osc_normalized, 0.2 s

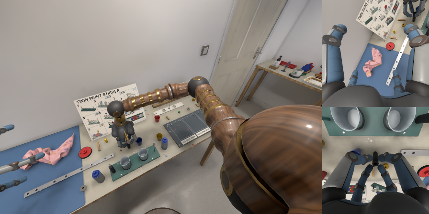R 588 -57 79, 0 0 -100, 70 71 0, 29, tips 0 -25 179, 24 0 179, 0 24 179, -24 0 179. L 576 349 309, 66 -53 -54, -56 -82 12, 195, tips 0 110 179, 110 0 179, 0 -110 179, -110 0 179. Base. Camera 108 -38 775, 64 -35 -68, -48 -88 0

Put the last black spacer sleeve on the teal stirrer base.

[-0.001, 0.003, -0.055, 0.000, 0.000, 0.000, 0.79, 0.000, 0.014, 0.006, -0.022, 0.000, 0.001, 0.000, -0.022, 0.001, 0.016, 0.000, 0.001, 0.000, 0.000, 0.000, 0.000, 0.000, 0.000, -1.00, 0.000, 0.000, 0.000, 0.000, 0.000, 0.000, 0.000, 0.000, 0.000, 0.000, 0.000, 0.000, 0.000, 0.000, 0.000]
